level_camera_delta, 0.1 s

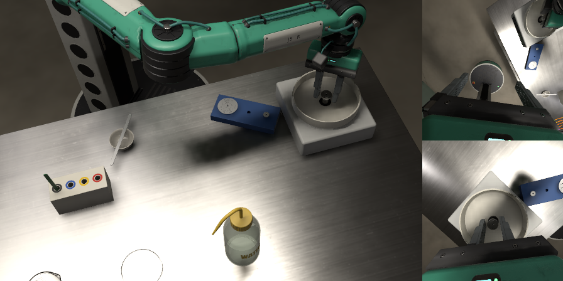R 202 1000 782, -9 97 -24, -93 1 37, 32. L 82 780 1043, 0 100 0, -42 0 -91, 110. Camera 1097, -5 83 55, 100 6 0

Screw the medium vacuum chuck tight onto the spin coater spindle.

R502499500499442501500 L500501500500500500500
